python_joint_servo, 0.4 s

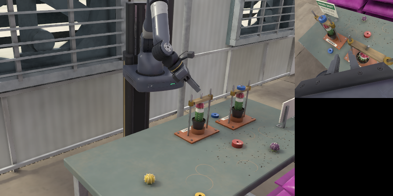R joints 15 36 102 60 54 54, 500 45 188, 27 65 -71, 93 -38 1, 28. Torso joints 528. Camera 1603 -618 646, -86 34 -38, 36 93 3
arm.servo_j([0.259, 0.626, 1.783, 1.050, 0.937, 0.950])
arm.gripper.move(0.028)
torso.move(0.528)

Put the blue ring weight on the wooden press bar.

arm.servo_j([0.056, 0.656, 2.059, 1.593, 0.629, 0.639])
arm.gripper.move(0.060)
